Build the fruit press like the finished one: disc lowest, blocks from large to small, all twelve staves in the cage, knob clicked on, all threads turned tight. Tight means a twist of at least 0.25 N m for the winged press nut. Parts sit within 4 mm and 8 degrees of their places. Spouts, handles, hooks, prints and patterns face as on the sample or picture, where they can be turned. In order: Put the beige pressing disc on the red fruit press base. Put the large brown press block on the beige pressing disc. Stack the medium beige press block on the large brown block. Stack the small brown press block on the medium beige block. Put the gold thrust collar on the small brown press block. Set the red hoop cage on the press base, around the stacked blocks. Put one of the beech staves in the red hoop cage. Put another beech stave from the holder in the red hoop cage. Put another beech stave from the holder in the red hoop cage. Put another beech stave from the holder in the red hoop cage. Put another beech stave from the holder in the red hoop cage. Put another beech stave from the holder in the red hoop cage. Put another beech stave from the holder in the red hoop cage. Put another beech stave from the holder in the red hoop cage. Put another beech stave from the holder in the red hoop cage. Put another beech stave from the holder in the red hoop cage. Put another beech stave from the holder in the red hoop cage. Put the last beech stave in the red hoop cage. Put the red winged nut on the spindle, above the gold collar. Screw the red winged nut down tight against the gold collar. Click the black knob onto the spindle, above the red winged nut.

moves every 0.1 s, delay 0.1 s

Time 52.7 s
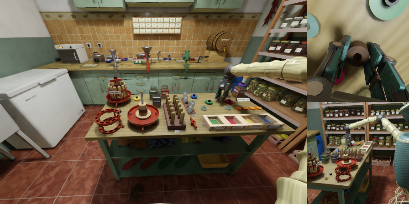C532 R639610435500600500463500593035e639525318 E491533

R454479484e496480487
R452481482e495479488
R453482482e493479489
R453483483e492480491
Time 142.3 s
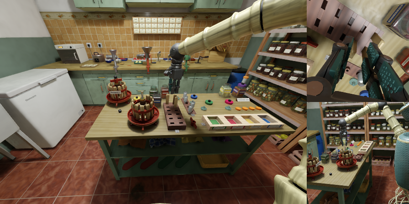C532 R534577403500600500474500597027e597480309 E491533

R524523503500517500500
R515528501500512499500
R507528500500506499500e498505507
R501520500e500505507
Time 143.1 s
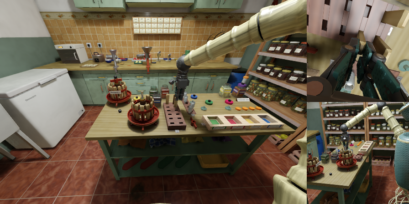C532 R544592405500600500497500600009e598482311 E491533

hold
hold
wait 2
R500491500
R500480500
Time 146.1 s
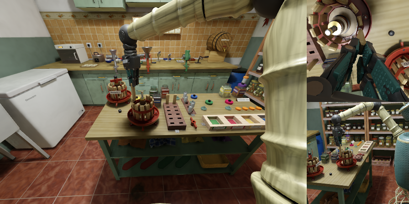C532 R470558391501600501412500547009e564478319 E491533

R500501500
R500506500
R501512501
R501516501
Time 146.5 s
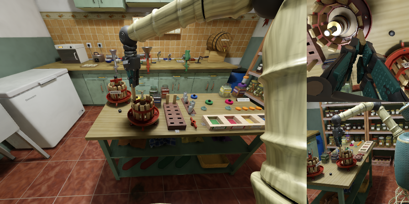C532 R470560391501600501412500547009e564479319 E491533

R500518500
R500526500
R500534500e500508511
R500532500
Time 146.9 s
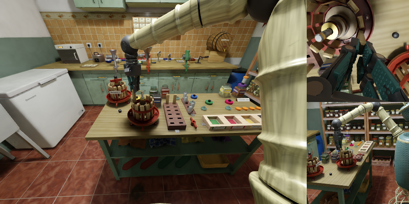C532 R471570391501600501412500547009e564480321 E491533

R499527499
R499519499
R499514500
R500508500
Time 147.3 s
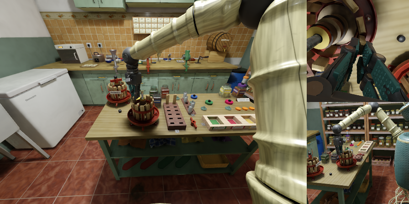C532 R470581391501600501412500547009e563483325 E491533

hold
hold
R500500500500500500515
hold
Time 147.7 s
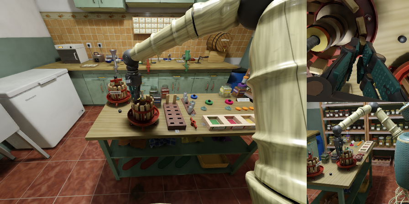C532 R470582391501600501412500547009e562483325 E491533

hold
hold
R500495500
R500487500e504499498
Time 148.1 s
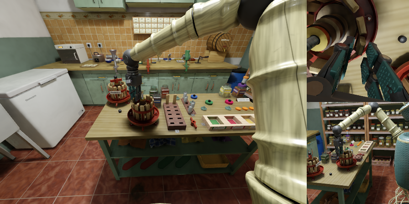C532 R471582391501600500412500547024e562484325 E491533

R502475500500502500500
R507464502500506500500
R518463506500511500500
R532473510500515500500e520493487
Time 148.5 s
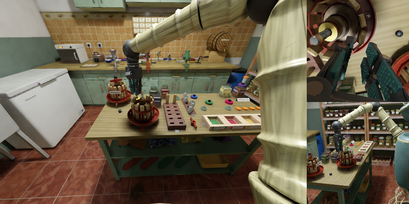C532 R473570392500600501415500553024e564481322 E491533

R543489514500517500500e526497491
R547503516500517500500e524499493
R545510515500517500503e521500494
R545512515500518500503e521501495
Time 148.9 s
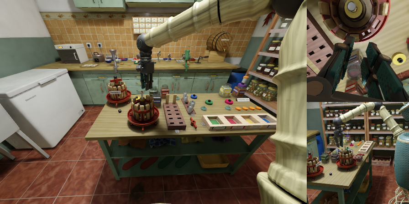C532 R491567398500600501431500572024e574479317 E491533

R546513516500518500503e519502496
R548513516500518500500e519502495
R547512515500518499500e518502496
R547512515500518499500e517503497
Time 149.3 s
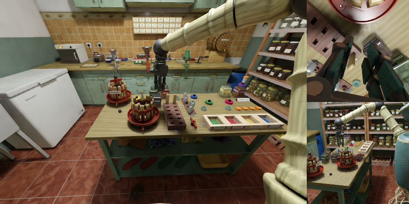C532 R512573405499600500453500588027e583480315 E491533

R546513515500517499500e515503497
R545513516500517500500e514504498
R543515515501517500500e512505500
R541520514501518499500e511506502
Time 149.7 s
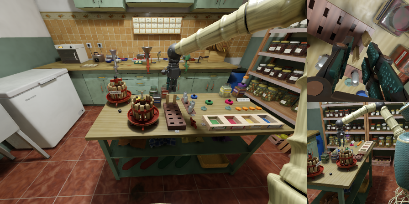C532 R532578411499600500478500598027e590481314 E491533

R531525510500515499500
R516527505500509499500
R504523502
R500513500501501500500
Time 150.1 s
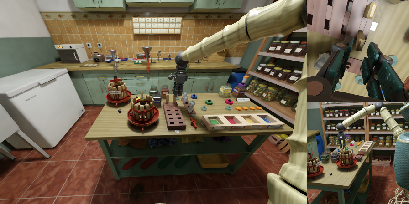C532 R543589415500600500496500600027e593484316 E491533

R501507499500500500473
R501503499500500500500
R498501500
hold
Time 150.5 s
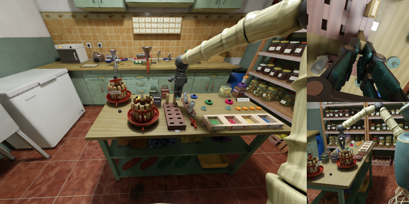C532 R543592415500600500497500600009e593485317 E491533

R499500500
hold
hold
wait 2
R499490499
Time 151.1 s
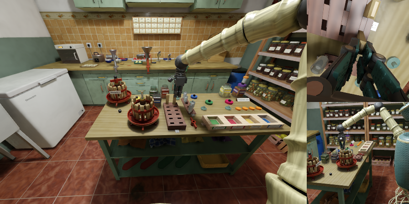C532 R543592415500600500497500600009e593485317 E491533

R499479500e504496493
R499463499500498500500e505494489
R499452500500497500500e503491486
R495447498500494500500e500489486
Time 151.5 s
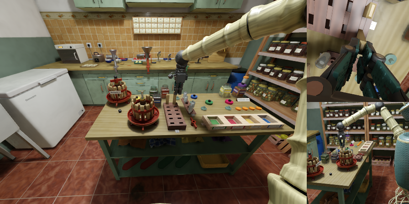C532 R543583415500600500495500600009e594483314 E491533

R487449496500492500500e496490488
R475456492500491499500e490490492
R464465489500491499500
R454475486499491500500
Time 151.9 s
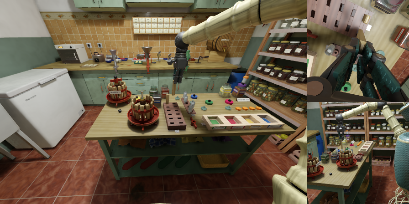C532 R537562413500600501485499599009e592478309 E491533

R449484485499491500500e477493500
R449489485500491500500e478495502
R449490485500491501500e477495502
R448489484500491501500e475495502
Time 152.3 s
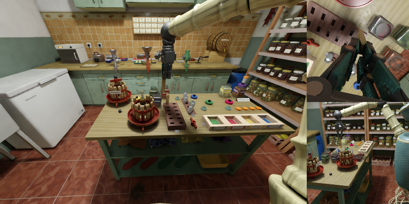C532 R517554407501600500471500596009e582475308 E491533

R447490484500491500500e473496503
R448491485500490500500e473497503
R449493485500490501500e473498504
R454505486500491501500e476501506
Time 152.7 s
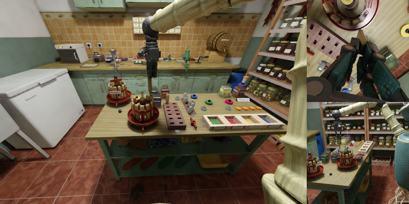C532 R494549400501600501458500591009e570473309 E491533

R462518488500492501500e480504509
R477524493499495501500e489505509
R492522498500498501500e496504507
R499513499e501502504
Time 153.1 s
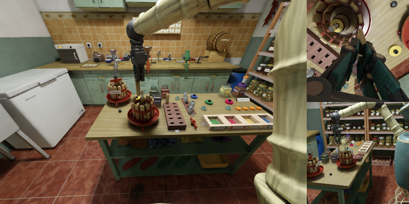C532 R478555395500600500448500585009e561473312 E491533

R500504500500500500500
R500500500
hold
R501501500
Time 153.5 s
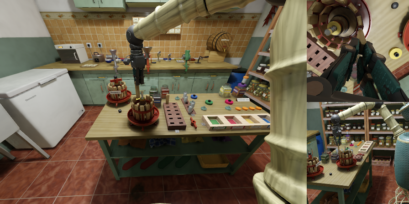C532 R477558395500600500448500585009e561474314 E491533

R501506500
R501511500499500501500
R502515500
R502519500
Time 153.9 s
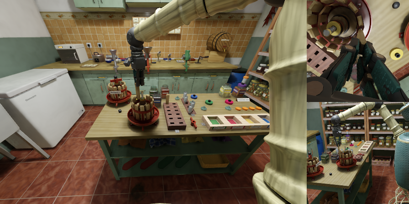C532 R478561395500600500448500585009e562475314 E491533

R500526500e501506508
R499533500e499508511
R500534500e498508510
R500528500
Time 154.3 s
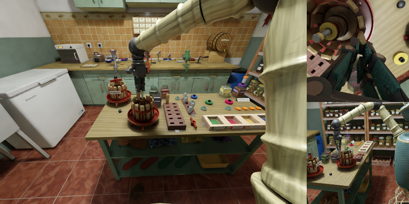C532 R478572396499600499447500585009e561477318 E491533

R500519499
R499514499
R499508500
R500503500
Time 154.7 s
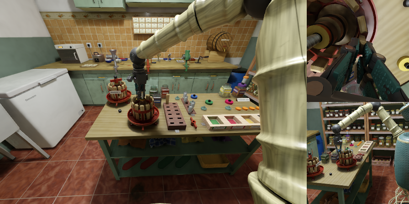C532 R478582396499600499448500585009e560479320 E491533

hold
hold
R500501500500500500515
hold
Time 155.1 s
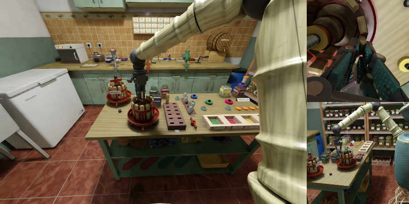C532 R478582396499600500448500585009e560479321 E491533

hold
hold
R500494500
R500486500
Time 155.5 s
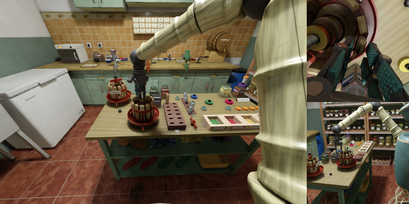C532 R478583396499600500448500585024e560479321 E491533

R502474501501501498500e501493491
R507464503503504495500e497488485
R518464507504507492500
R530475511505510490500
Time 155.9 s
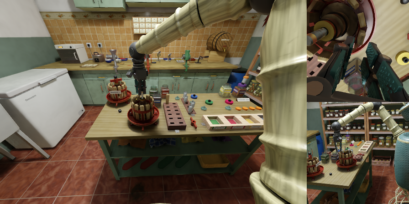C532 R479573396502600502450500586024e560476316 E491533

R539490515506511488503
R543504517506512487503e485493490
R543511517505512486503e484498497
R543514517504511486500e481500500
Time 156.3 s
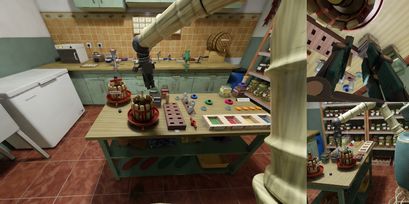C532 R495567402519598508464500593027e555471310 E491533

R543514517504511485500e478502502
R544514516504512485500e478504505
R543517516503512485500e476507510
R539521515502512485500e474511514
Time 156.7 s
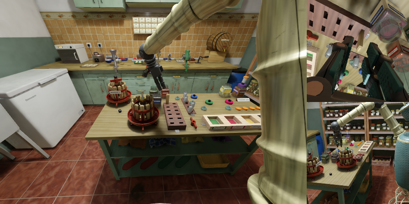C532 R514572409540591508481500598027e548472311 E491533

R529526512502510487500
R516530507501506491500
R507526502501503495500
R501517500
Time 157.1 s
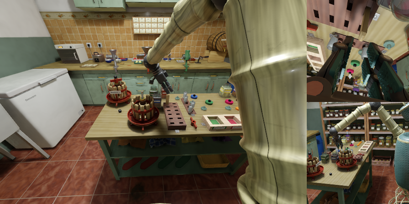C532 R527583414556583502496500600027e538477317 E491533

R499508499500500500473
Re503502503
R500502500
hold
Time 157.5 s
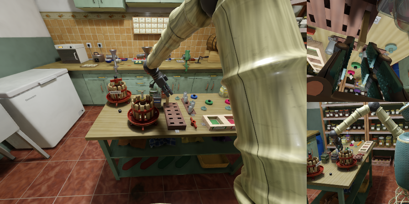C532 R527588414557582502496500600015e536479319 E491533

hold
hold
hold
R500492500
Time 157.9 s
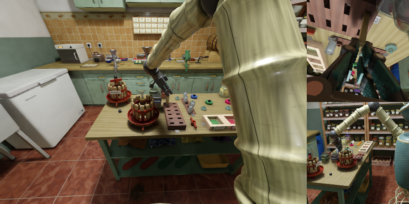C532 R527588414557582502496500600009e536479319 E491533

R499481499
R494468497e502490488
R487460494e500489485
R477459490e494489483
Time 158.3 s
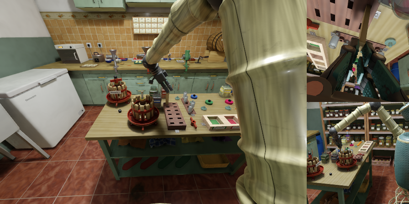C532 R525578414557582502496500600009e536477316 E491533

R469461486e488490482
R465463485e485492483
R467464485e485493484
R467463486e485494485
